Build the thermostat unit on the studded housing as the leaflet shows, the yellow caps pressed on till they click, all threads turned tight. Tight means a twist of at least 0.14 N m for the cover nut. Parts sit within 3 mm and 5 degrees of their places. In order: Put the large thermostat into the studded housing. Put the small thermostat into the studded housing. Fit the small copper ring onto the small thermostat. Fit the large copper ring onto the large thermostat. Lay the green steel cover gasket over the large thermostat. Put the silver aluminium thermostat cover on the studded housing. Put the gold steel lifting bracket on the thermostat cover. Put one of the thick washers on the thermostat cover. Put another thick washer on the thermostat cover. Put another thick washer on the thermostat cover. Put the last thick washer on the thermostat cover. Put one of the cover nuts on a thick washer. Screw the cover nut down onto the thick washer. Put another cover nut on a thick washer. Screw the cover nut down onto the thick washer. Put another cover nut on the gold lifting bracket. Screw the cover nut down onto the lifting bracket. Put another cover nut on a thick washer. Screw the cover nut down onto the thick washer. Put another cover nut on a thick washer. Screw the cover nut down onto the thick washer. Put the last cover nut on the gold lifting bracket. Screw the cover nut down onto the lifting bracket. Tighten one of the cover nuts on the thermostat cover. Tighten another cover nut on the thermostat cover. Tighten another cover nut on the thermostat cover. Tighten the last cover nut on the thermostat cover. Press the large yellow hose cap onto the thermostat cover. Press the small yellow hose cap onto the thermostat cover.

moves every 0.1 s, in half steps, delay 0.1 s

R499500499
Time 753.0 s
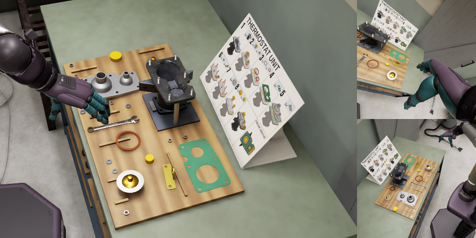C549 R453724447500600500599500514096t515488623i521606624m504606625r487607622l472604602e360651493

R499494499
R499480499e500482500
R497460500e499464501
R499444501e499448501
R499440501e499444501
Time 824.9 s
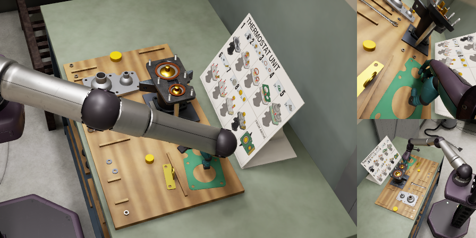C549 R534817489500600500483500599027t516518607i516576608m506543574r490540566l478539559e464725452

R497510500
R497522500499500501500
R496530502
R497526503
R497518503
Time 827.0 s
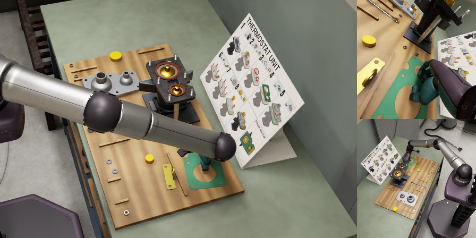C549 R534822489500600499483500599016t517526606i517569607m506543567r490540559l479540554e465729454

hold
hold
R497480500500504500500m500501499r500501499l500501499
R497456500500512500500
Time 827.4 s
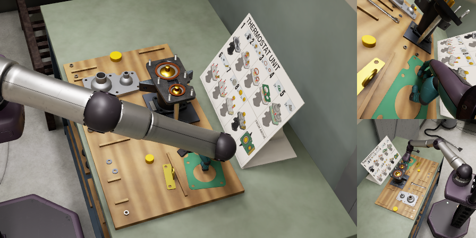C549 R534822489500600499484501599016t517526606i517569607m506544564r490541557l478541552e465729453

R499422499499530501500
R499396501499552504500m500501499r499501499
R500384500493570510500
R499382501490582513500
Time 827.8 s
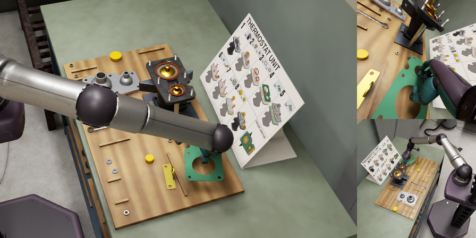C549 R534810489498600499502501600016t517525606i517568607m506545563r490542556l478542551e463718449

R500388503486588517500
R500394503484590517500
R502400504482590516500
R500404503479588513500
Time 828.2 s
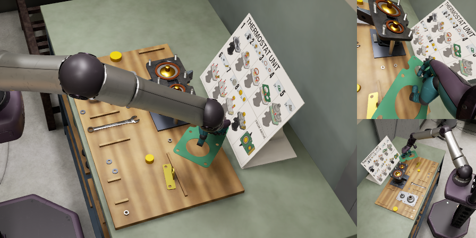C549 R534790489485599494554513583017t517525606i517568607m506545563r490542556l478542551e456690451

R497408506478588509500
R492412512478588506500
R484418523477588501500
R476426535477588495500
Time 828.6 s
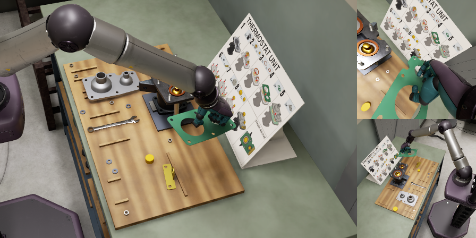C549 R533776490477597492586525544017t517525606i517568607m506545563r490542556l478542551e449670469

R466442548479588491500
R456456558481588488500
R451474567485588483500
R445486570487588479500
